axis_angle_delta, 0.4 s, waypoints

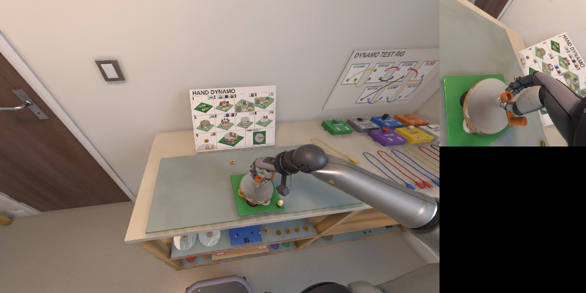R 408 -187 106, 0 1 -100, 83 56 0, 18, tips 13 24 105, 20 54 106, 5 54 105, -9 36 47. Base. Camera 132 -11 544, 72 -9 -69, -13 -99 0

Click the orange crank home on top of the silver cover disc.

position: -0.1 2.2 0.0; gripper: 0.3; thumb: 0.1 1.1 -0.3; index: -0.1 -0.6 -0.2; middle: 0.0 -0.5 -0.2; ring: 0.0 0.0 0.0
base: 0.0 -1.9 0.0
